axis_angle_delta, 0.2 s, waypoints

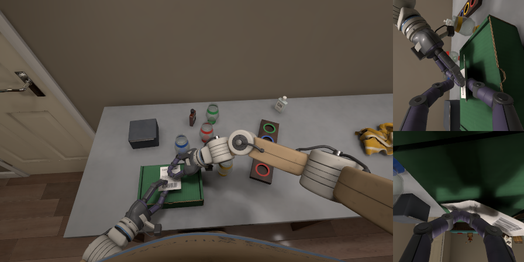R 372 71 954, 11 71 -70, -99 16 0, 0, tips 0 -4 145, 0 7 146. L 296 87 986, 77 -55 -31, -39 -3 -92, 19, tips 0 21 148, 0 -15 147. Base. Head -4 54. Camera 85 -5 1586, 58 -4 -81, -7 -100 0

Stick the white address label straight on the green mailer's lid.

right position: -0.1 -0.1 -0.6; rotation: -0.52 0.02 -0.85 0.9; gripper: 0.1; thumb: 0.0 0.6 -0.3; index: 0.0 -1.4 -0.6
left position: -2.9 -0.1 0.4; rotation: -0.87 0.43 -0.26 0.2; gripper: 1.2; thumb: 0.0 -0.6 -0.2; index: 0.0 0.0 0.0
base: 0.0 0.0 0.0
head: -0.4 -0.3
